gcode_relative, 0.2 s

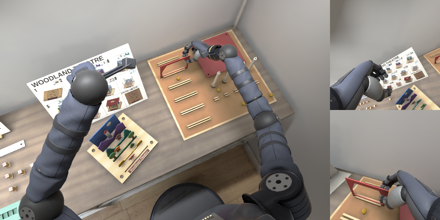R 689 -395 118, 21 47 -86, 97 -23 11, 17, tips 14 31 125, 24 62 125, 6 63 126, -10 40 66, -21 39 60. L 610 25 446, 0 0 -100, -100 0 0, 30, tips 15 -24 124, 21 -69 126, 4 -69 125, -12 -70 122, -27 -72 109. Base. Camera 249 27 1083, 28 -19 -94, -56 -83 0

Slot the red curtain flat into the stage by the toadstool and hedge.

T1 G91 G1 X0.0 Y0.0 Z0.0 A0.0 B0.0 C0.0 S5.9
T1 M100 (thumb) 0.4 3.0 0.0
T1 M100 (index) 0.0 -3.1 0.2
T1 M100 (middle) 0.0 -3.0 0.0
T2 G91 G1 X0.0 Y0.0 Z0.0 A0.0 B0.0 C0.0 S29.2
